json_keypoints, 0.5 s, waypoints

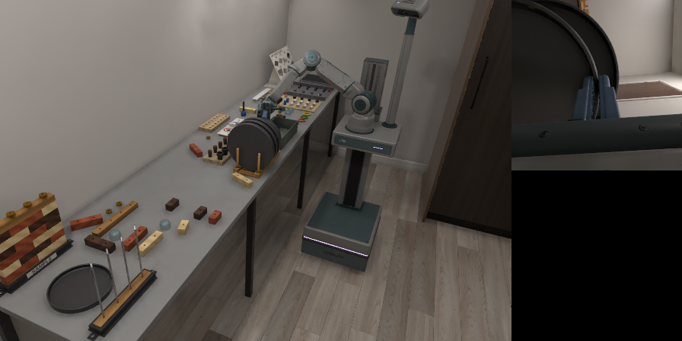R 464 -434 229, 96 30 0, 0 0 100, 5. Base. Camera 2188 283 980, -80 -35 -50, -42 91 3
{"arm": {"points": [349.2, -469.0, 229.0, 463.9, -433.6, 216.7, 463.9, -433.6, 242.0]}, "base": [0.0, 0.0, 0.000]}

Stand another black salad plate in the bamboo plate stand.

{"arm": {"points": [348.6, -467.9, 209.6, 463.5, -433.0, 200.1, 463.4, -433.0, 220.1]}}
